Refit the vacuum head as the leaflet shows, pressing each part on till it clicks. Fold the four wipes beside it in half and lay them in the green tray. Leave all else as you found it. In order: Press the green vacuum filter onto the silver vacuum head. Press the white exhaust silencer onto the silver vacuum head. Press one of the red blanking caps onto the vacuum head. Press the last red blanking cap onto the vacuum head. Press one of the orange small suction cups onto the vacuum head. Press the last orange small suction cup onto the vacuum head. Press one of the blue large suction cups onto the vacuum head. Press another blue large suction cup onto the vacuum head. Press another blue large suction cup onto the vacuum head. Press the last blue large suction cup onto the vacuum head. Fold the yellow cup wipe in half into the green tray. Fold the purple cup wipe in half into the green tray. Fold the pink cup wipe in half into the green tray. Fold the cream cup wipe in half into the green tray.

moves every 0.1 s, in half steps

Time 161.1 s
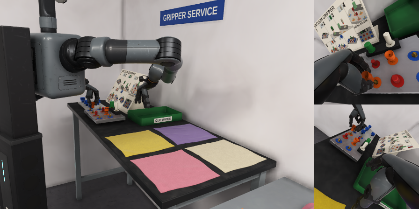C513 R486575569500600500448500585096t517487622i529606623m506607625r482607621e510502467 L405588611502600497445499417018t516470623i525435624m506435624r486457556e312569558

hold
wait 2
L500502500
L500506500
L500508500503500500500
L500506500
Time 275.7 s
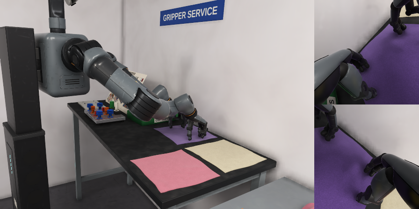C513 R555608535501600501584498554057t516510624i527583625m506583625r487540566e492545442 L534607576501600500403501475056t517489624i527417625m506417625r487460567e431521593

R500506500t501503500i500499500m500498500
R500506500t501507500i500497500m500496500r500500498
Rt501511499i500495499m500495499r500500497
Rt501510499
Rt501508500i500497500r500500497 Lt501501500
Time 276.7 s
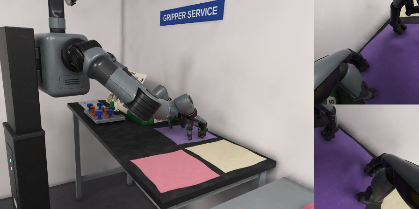C513 R555608535501600500584499554055t516511623i527583624m506582625r487540567e492545442 L534607576501600500403501475056t517489623i527417625m506417625r487460567e431521593

Rt501506500i499495500m500495500 L500504500t500495500i500505500m500505500
L500506500
R500506500i500495500m500495500 Lt500495500i500505500m500505500
Ri500495500m500495500 Lt500495500i500505500m500505500
Rt500505500m500495500 Li500505500m500505500
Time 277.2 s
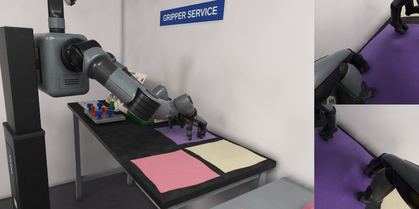C513 R555608535501600500584499554046t516513623i526576624m506576625r487541567e492545442 L534607576501600500403501475049t516488623i526423625m506422625r487460567e431521593

Rt501500500i500496500m500495500 Lt501500500i500505500m500505500
Ri500496500m500495500 Li500505500m500505500
Ri500496500m500495500 Li500504500m500506500
Rt500501500i500496500m500495500 Li500504500m500506500
Ri500496500m500495500 Li500504500m500501499
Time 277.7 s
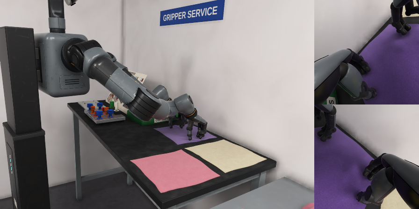C513 R555608535501600500584499554041t517511623i526570624m506569625r487541567e492545442 L534607576502600500403502475044t517489623i526430625m506426625r487460567e431521593

Ri500496500m500495500 Li500504500
Ri500496500m500494500 Li500504500
Ri500496500m500494499 Li500505500
Ri500496500m500494499 Li500505500
Ri500496500m500494499 Li500505500
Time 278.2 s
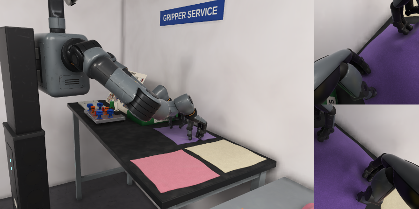C513 R555608535502600501584498554036t516511623i525564624m506564625r487541567e492545443 L534607576501600500403501475040t517488623i525435625m506427624r487460567e431521593

Ri500496500m500495500 Li499506499
Ri500496500m500496500 Li499507499
R500506500i500496500m500495500 Lt500489499i500506498m500503499r500500499
Ri500496500m500495500 Lt502475496i499509496m500509497r500500497
Ri500496500m500495500 Lt503463491i499513494m500515495
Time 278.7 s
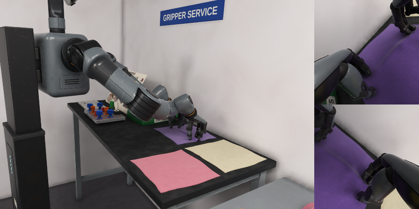C513 R555608535502600500584499554027t516512623i524558624m506555625r487541567e492545443 L534607576501600500403501475029t516483623i524444623m506430623r487460566e431521593

Ri500496500m500495500 Lt504465490i499513495m500515496r500500497
Ri500495500m500494500 Lt502479492i499511497m500511497r500500497
Ri500495500m500499500 Lt502483493i499513496m500508498r500500497
R497506498i500495500 Lt502488495i499514495m500506499r500500497
R497506498i500495499 L499498502t503487496i499516495m500506500r500500497
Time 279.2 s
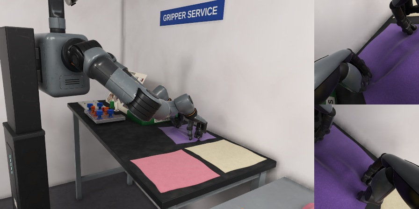C513 R555608535502600501584498554023t516513623i524552625m506553625r487541567e492545442 L534608576502600500403502475000t517456617i524451622m506447618r487460561e431521593

R498502499t501516499i500496498m500493497r500500499 Lt503486494i499517494m500506499
Rt502529495i499491495m500486494r500500497 L502498501t504484493i498519492m500506499r500499498
R498498499t504539489i499486493m500481490 L502496501t504482492m500506498r500499498
R500496500t503533488i499485493m500485491r500500497 L500496500m500506498
R500494500m500489493r500500497 L499496502t505480491m500506497r500499499
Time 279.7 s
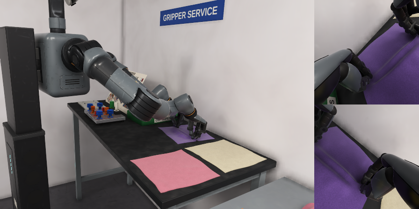C513 R555608535501600501584499554000t517531622i523545623m506542621r487541564e492545442 L534607576502600500403501475000t516456619i524452624m506451620r487459557e431521593

R500492500t503528489i499485493m500490494r500500497 L499492502m500507497
R501488498t503529488r500500497 L500490500r500499499
R501484498t504529488r500500497 L500486500t505479490r500499499
R500482500t504530487i499485492 L500482500m500507496
R500478500r500501497 L500478500
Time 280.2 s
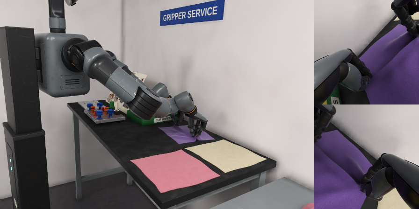C513 R555604535501600501584498554000t517532622i523545623m506542621r487541559e492543441 L534604576502600500403502474000t516456619i524451624m506452620r486458556e430518595

R499476502 L499478497
R497478501 L500480500
Rr500501499
L500498500i499516492
Rr500501499
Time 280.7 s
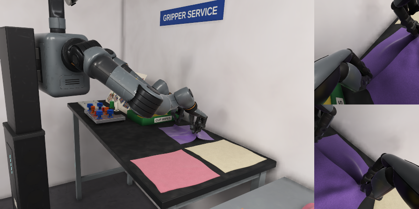C513 R555600535502600501584498554000t516532622i523545623m506542622r487542557e493542441 L534600576502600500403502474000t516456619i524451624m506452620r486457556e430516596

R500500500 L500500500t504482492i499514493m500506497r500499499
Lt503488494i499507496m500502498r500499500
Lt501506501i501491501m500487503r500501503
L502500501t499530504i503472502m500471505r500503509
L503502502t498540504i503463502m500467505r500502507
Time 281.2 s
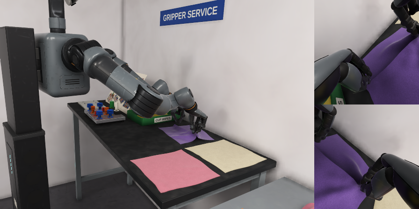C513 R555600535501600501584498554000t516532622i523545623m506542622r486543556e493542441 L534600576502600500403502474006t516462621i525440626m506439624r487459559e430516596

L504502501t499532502i502474500m500477502r500501506
L504502501i501487498m500487499r500500504
L504502501t501505500i500497498
L503502499499500502500t501501500i500499499
L503502499
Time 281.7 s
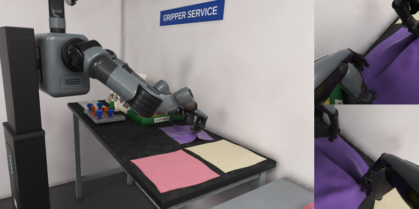C513 R555600535501600501584498554000t516532622i523545623m506542622r486543556e493542441 L535601576501600500403501474064t516494623i527413625m506414625r487459566e431517594

L504502501t501499500
L504502501502500501500i500501500m500501500
L504502501
L506500502
L504502501
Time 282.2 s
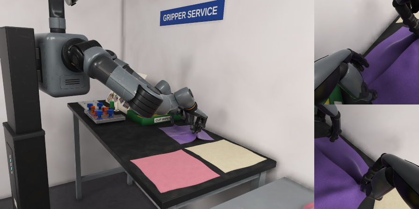C513 R555600535501600501584498554000t516532622i523545623m506542622r486543556e493542441 L537601576500600500403500475063t517493623i527414625m506414625r487459567e432518592

L503502499499500502500
hold
L502500501
L502502501
L500506500
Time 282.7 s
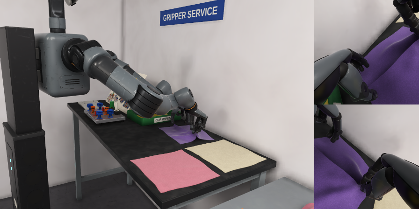C513 R555600535501600501584498554000t516532622i523545623m506542622r486543556e493542441 L538602576499600500403499475063t517493623i527414625m506414625r487459567e432519591

L500510500
L500512500
L498514499
L498514499
L499514502
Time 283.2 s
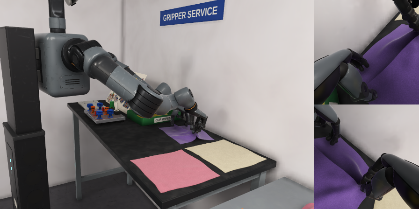C513 R555600535501600501584498554000t516532622i523545623m506542622r486543556e493542441 L537605576499600500403499475063t517493623i527414625m506414625r487459567e432521590

L499514502
L500514500
L500510500
L498508499
L498508499m500499500
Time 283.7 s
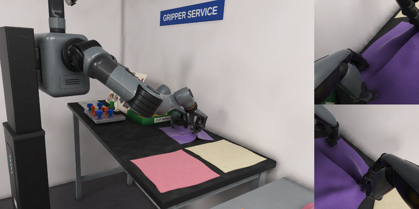C513 R555600535502600501584498554000t516532622i523545623m506542622r486543556e493542441 L538607577500600500403500475062t517493623i527414625m506415624r487459567e432523588

hold
hold
Lm500498501
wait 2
Lt500493501i500504500m500505501
hold
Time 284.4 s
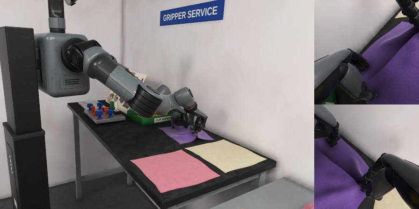C513 R554600535502600501584498554000t516532622i523545623m506542622r486543556e493542441 L538607577500600500403501475058t517490624i527416625m506416625r487459567e432523588

Lm500505500
Lt500496500i500504500m500505500
Li500505500m500501500
hold
Lt500496500i500505500
Li499506500
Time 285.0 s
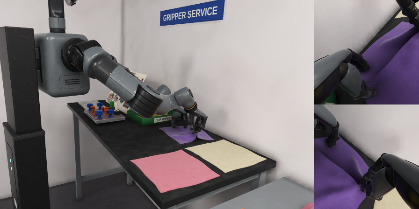C513 R555600535502600501584498554000t516532622i523545623m506542622r486543556e493542441 L538607577500600500403500475051t516487624i526422625m506416625r487459567e432523588

Lm500501500
Lt501496500i499506500
Lt501496500i500502500
Lt501496500
Lt500496500
Lt500495499i500502499
hold
Lt500495500
Li500501500
Lt500496500
Lt500496500m500501500
Lt500495500m500501500
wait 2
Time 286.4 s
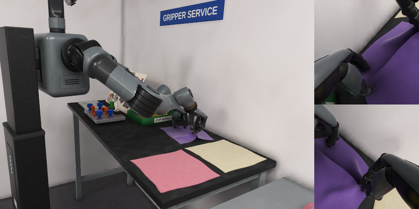C513 R554600535502600501584498554000t516532622i523545623m506542622r486543556e493542441 L537607576500600500403500475044t516480624i526423625m506415624r487459567e432523588

Lt501494499m500501500
hold
Lt501487497i500506499m500506499r500500499
Lt502475493i499513498m500512498r500500497
Lt504467488i499518496m500518497
Lt503474490i499518496m500515497r500500497
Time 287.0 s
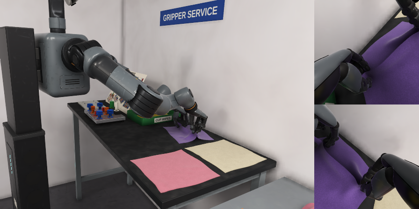C513 R555600535501600501584498554000t516532622i523545623m506542622r486543556e493542441 L538608576500600500403500475011t518457618i526431623m506426623r487459564e432523588

L496506499t502485494i499515497m500511498r500500497
Lt501491497i499512497m500508498
Lt501491497i499514497m500506499r500500497
Lt502489495i499515496m500505499r500500497
Lt502488495i499516495m500505499
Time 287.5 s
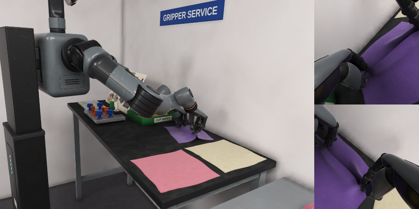C513 R555600535502600501584498554000t516532622i523545623m506542622r486543556e493542441 L538608576500600500403500475000t519448616i525436624m506438621r487459560e432523588

Lt502487494i499517495m500506499r500499497
Lt502486493i499518494m500506498
Li498519494m500507498
Lt502485492r500499499
Lm500507497
Lt502484492i498520493m500507497
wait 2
Lm500508497
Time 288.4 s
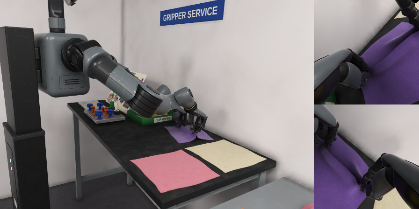C513 R554600535502600501584498554000t516532622i523545623m506542622r486543556e493542441 L537607576500600500403500475000t519448618i525436625m506439622r486458557e432523588

Lt502483491
hold
Lm500508496
Li498521492
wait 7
L500506500
hold
L500504500
L499502502
L499500502
L500498500
L500494500
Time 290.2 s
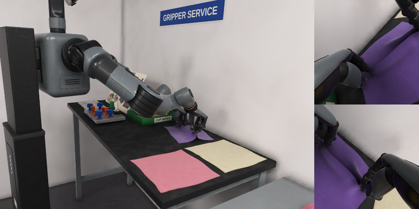C513 R555600535501600501584498554000t516532622i523545623m506542622r486543556e493542441 L538607576499600500403499475000t519448618i525436625m506439622r486458557e432523589

L500490500m500509496
L500488500
L500486500
L500482500
R500496500 L500478500e499480509
